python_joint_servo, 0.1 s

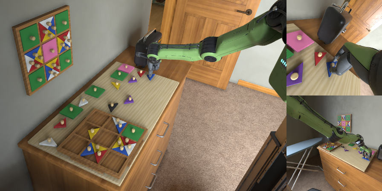R joints 20 40 43 -69 92, 388 -640 38, 0 -1 -100, -31 -95 0, 13, tips 15 27 124, 15 66 125, 7 44 74, -10 40 66. Torso joints 877. Base. Camera 601 546 802, -12 -78 -61, -99 7 11
arm.servo_j([0.345, 0.698, 0.746, -1.207, 1.606])
arm.gripper.move(0.013)
arm.move_thumb(0.015, 0.027, 0.124)
arm.move_index(0.015, 0.066, 0.125)
arm.move_middle(0.007, 0.044, 0.074)
arm.move_ring(-0.010, 0.040, 0.066)
torso.move(0.877)
base.move(0.000, 0.000, 0.000)

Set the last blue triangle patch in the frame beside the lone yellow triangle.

arm.servo_j([0.350, 0.695, 0.737, -1.201, 1.605])
arm.gripper.move(0.006)
arm.move_thumb(0.015, 0.032, 0.124)
arm.move_index(0.015, 0.062, 0.125)
arm.move_ring(-0.010, 0.040, 0.065)
